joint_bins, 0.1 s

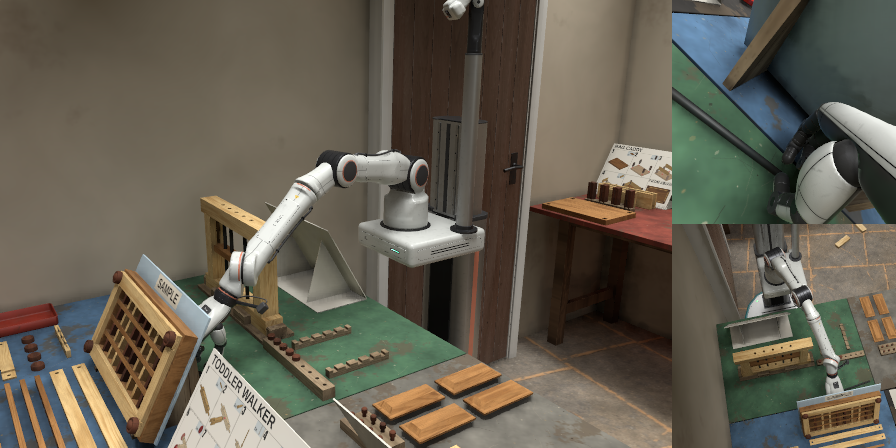R joints -16 72 53 152 -25 -139, 880 197 771, 3 -14 -99, 99 12 1, 5, tips 25 47 155, 25 86 157, 9 62 106, -14 57 94, -30 55 84. Torso joints 577. Base. Camera 1351 1583 1595, -52 -81 -29, -84 54 0

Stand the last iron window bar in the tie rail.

128 129 127 128 128 128 10 128 128 128 128 128 128 128 128 128 128 128 128 128 128 128 128 128 128 128
